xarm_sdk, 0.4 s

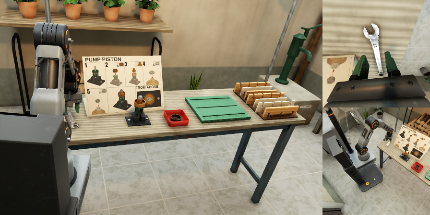R 486 44 63, 0 0 -100, -42 91 0, 42. Base. Camera -585 -261 778, 85 -10 -52, -4 -99 12
arm.set_servo_cartesian([485.7, 44.2, 63.1, -179.8, 0.1, -154.9])
arm.set_gripper_position(383)
base.move(0.0, 0.0, 0.0)

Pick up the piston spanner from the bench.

arm.set_servo_cartesian([508.9, 53.7, 37.1, -179.8, 0.1, -155.0])
arm.set_gripper_position(328)
